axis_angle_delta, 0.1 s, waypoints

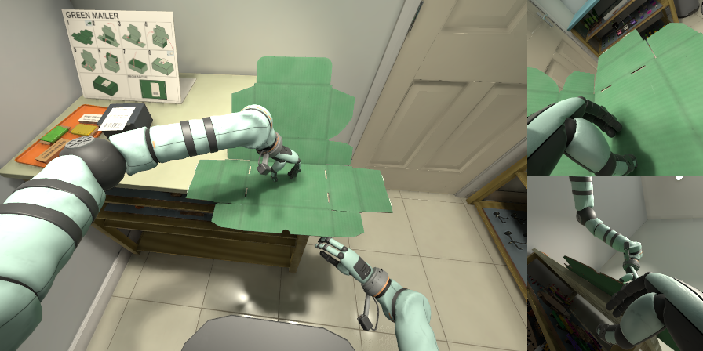R 363 -104 770, 48 69 -53, 35 40 84, 20, tips 13 23 104, 18 55 105, 3 56 105. L 528 7 845, -8 10 -99, -46 88 13, 35, tips 13 -15 104, 18 -63 105, 3 -63 105. Base. Head 7 43. Camera 157 9 1328, 61 9 -79, 12 -99 -2

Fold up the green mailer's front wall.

right position: 2.4 1.8 0.0; rotation: -0.54 -0.84 -0.02 2.8; gripper: 2.0; thumb: 0.0 0.0 0.0; index: 0.0 0.0 0.0; middle: 0.0 -0.1 -0.1
left position: 0.1 0.1 -0.8; rotation: 0.62 0.02 -0.78 2.8; gripper: 3.5; thumb: 0.0 -0.1 0.0; index: 0.0 0.0 0.0; middle: 0.0 0.1 0.0
base: 0.0 -0.1 0.0
